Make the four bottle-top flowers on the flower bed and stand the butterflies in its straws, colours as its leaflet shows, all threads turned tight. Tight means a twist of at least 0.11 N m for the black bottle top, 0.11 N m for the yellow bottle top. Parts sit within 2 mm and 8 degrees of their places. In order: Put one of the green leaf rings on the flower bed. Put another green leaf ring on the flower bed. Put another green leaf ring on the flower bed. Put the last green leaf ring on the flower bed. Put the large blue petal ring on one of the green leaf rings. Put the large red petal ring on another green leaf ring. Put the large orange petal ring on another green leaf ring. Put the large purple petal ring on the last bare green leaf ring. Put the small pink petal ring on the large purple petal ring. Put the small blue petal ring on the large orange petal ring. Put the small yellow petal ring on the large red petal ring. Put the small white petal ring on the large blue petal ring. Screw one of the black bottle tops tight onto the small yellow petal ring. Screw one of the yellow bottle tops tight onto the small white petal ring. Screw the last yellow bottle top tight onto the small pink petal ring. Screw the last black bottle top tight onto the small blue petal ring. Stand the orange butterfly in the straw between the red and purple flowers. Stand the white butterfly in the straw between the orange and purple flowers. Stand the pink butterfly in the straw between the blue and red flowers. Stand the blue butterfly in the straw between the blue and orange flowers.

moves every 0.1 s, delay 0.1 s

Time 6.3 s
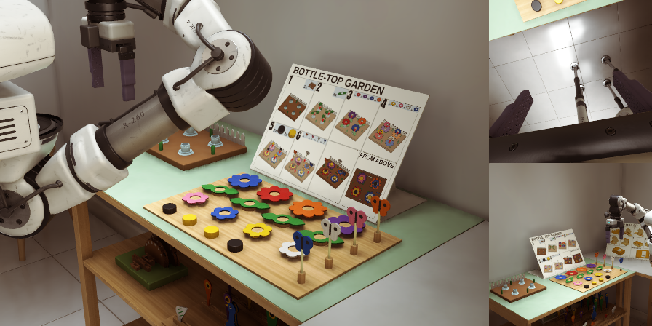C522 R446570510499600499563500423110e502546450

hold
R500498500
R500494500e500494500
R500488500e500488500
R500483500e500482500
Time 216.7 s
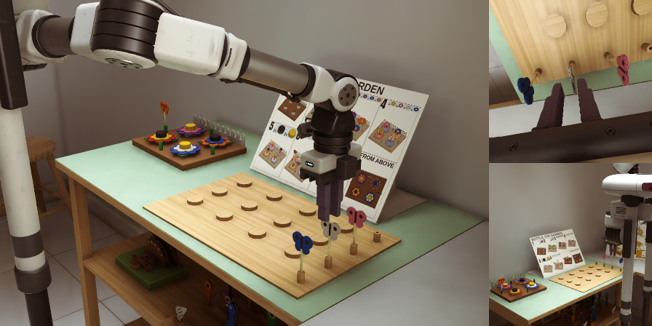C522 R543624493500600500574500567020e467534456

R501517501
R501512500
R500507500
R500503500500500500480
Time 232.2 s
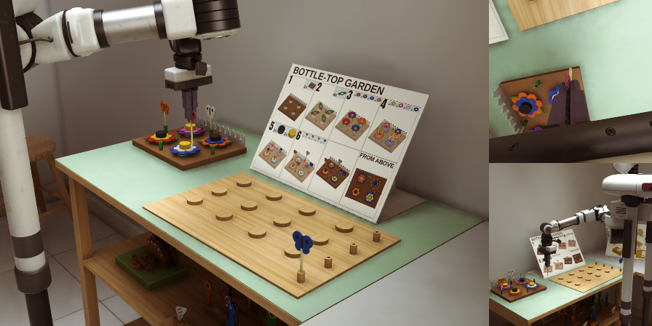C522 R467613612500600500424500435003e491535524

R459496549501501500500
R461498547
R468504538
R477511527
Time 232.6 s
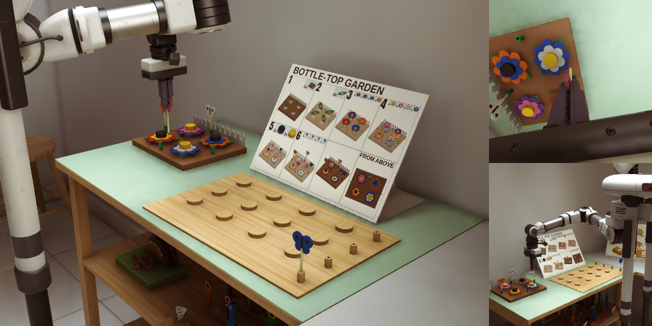C522 R449612633500600500423500436003e486537549

R488515515
R496514506
R500508501
R500503500
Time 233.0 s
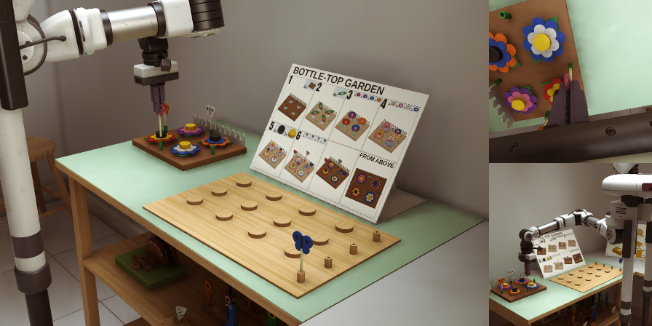C522 R445617638500600500423500436003e482540558

hold
hold
hold
R500502501499500499500
R499504501498500499500
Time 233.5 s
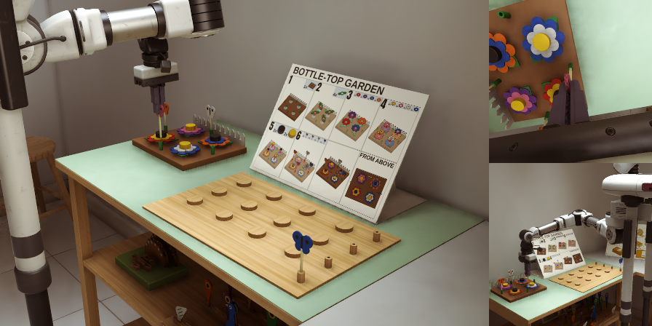C522 R445618638500600500423500436003e482541558

R498505502498500499500
R498505502498500499500
R499504502498500498500
R499504501
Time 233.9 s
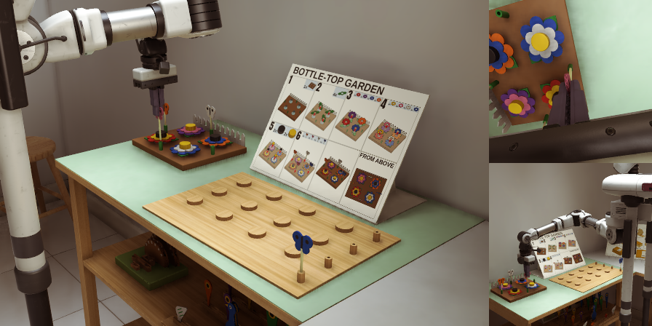C522 R444620639502600497423500436003e481541561

R499504500
R500504500
R501503499
R500503499
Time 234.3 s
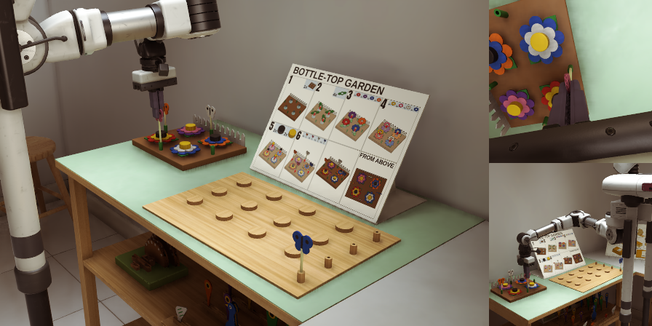C522 R444621639503600496423500436003e480542562

R500504499
R500500500500500500500
hold
hold
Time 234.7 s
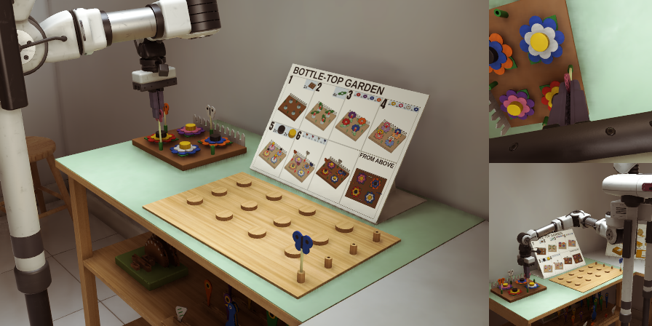C522 R444621639503600497423501436003e480542562

hold
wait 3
R500500499499500500500
R500499499
R500498500
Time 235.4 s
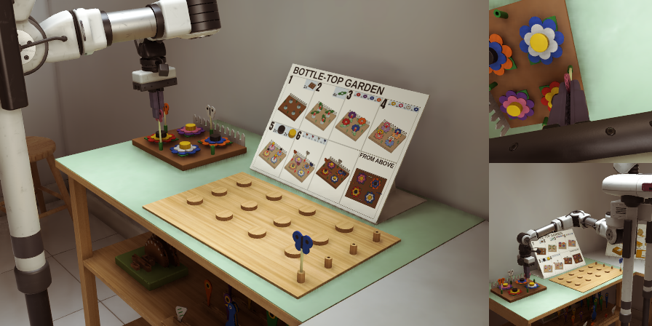C522 R444621639503600496423500436003e480542562

hold
R500501500
R500502500
R500502500
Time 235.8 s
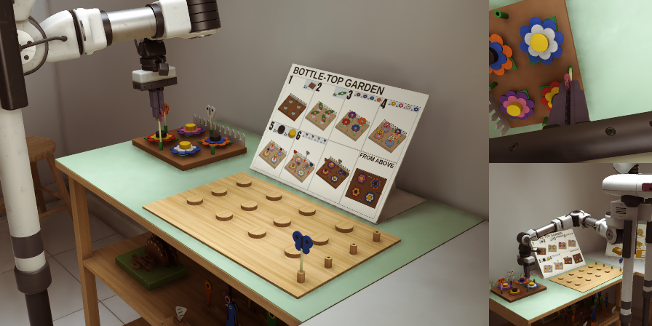C522 R444621639503600496423500436003e480541562

R500502500
R500503500
R500504500
R500500500
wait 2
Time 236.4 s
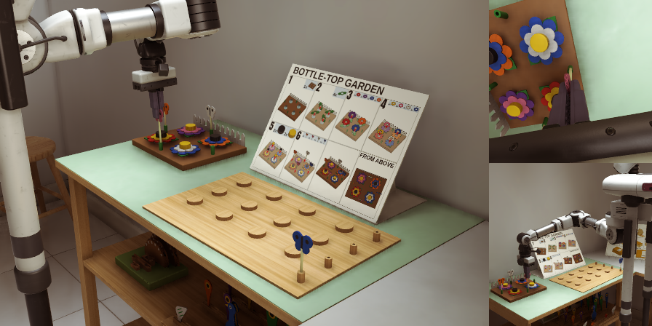C522 R444621639503600496423500436003e480542562

hold
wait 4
R500499500
hold
R500499501
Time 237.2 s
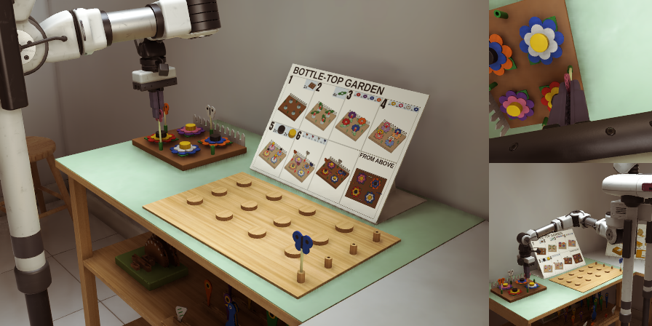C522 R444621639503600496423500436003e480542562

R500500501
R500502501
R500503500
hold
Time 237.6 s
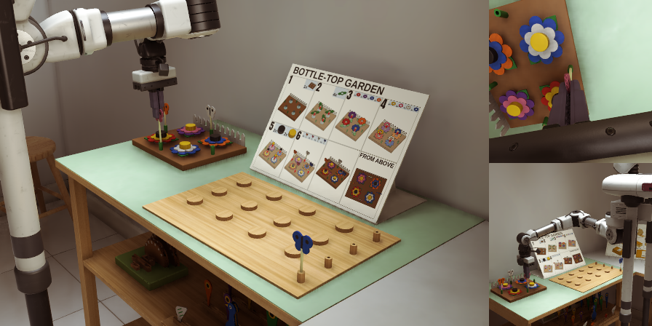C522 R444621639503600496423500436003e480542562

R500503500
R500505500
R500500500
hold
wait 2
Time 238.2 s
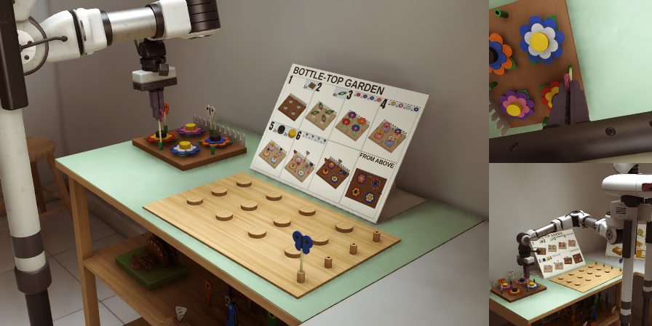C522 R444621639503600496423500436003e480542562

hold
hold
hold
R500501500
R500502500
R500503500
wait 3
R500502499
R500502500
R500502501
hold
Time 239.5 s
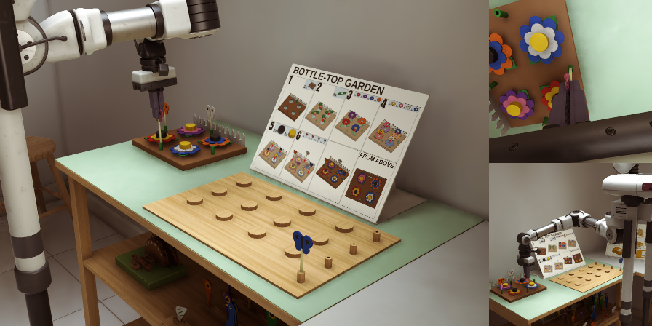C522 R444621639503600496423500436003e480542562

R501503500
hold
R501502499
R501502499
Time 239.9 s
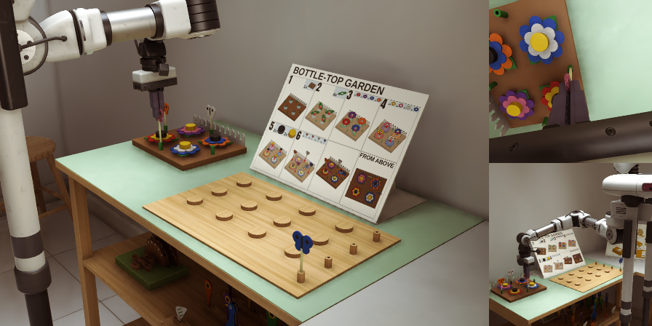C522 R444621639503600496423500436003e480542562

hold
R500502498
R499502498
R499503499
